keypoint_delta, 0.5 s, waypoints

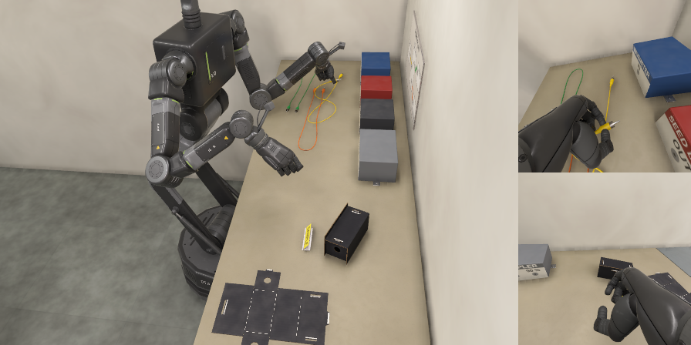R 35 939 1183, 30 91 30, 71 0 -70, 12, tips 17 28 106, 18 66 107, 6 44 74, -10 40 66, -22 39 60. L 263 1053 1919, 40 91 -11, 11 -17 -98, 1, tips 18 -35 105, 18 -57 107, 6 -45 63, -10 -43 56, -22 -42 51. Base. Camera 1112, -4 63 78, 100 7 0

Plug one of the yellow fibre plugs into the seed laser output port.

R501500500499501499499501499t500500500i500500500m500500500r500500500l501500500 L545536462486497471495497462t502488494i503513493m500500500r500500500l500500500 B500500500
